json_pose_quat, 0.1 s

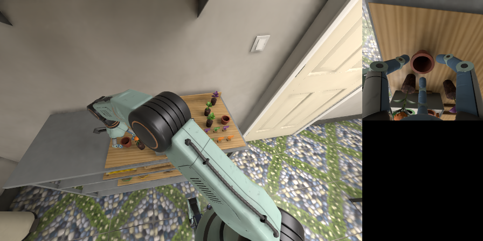R 422 454 69, -1 1 -100, 91 -43 -1, 64, tips 0 -40 147, 35 20 147, -35 20 147. Base. Camera 48 198 668, 60 -10 -79, -16 -99 0
{"arm": {"position": [0.422, 0.454, 0.069], "rotation": [0.006, -0.844, -0.536, 0.001], "gripper": 0.064, "thumb": [0.000, -0.040, 0.147], "index": [0.035, 0.020, 0.147], "middle": [-0.035, 0.020, 0.147]}, "base": [0.000, 0.000, 0.000]}

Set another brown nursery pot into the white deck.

{"arm": {"position": [0.421, 0.454, 0.061], "rotation": [0.003, -0.842, -0.539, 0.003], "gripper": 0.055, "thumb": [0.000, -0.034, 0.147], "index": [0.030, 0.017, 0.147], "middle": [-0.030, 0.017, 0.147]}}
